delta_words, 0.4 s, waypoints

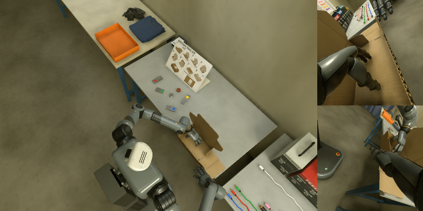R 270 1608 221, 1 100 -1, -44 1 90, 28, tips 59 103 74, 33 142 97, 6 153 102, -22 145 97. L 218 1620 538, 1 100 -1, -78 1 62, 83, tips 17 3 124, 28 -96 125, 6 -96 124, -17 -97 121. Base. Camera 2438, -3 88 47, 100 3 0

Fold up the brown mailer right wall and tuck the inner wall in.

R right 42 down 2 away 49 tipaway 0 open 1t499500500i500500500m500500500r500499500 L left 1 down 6 away 1 tipleft 1 open 1t500500500i500501500m500497501r500500500 B500500500
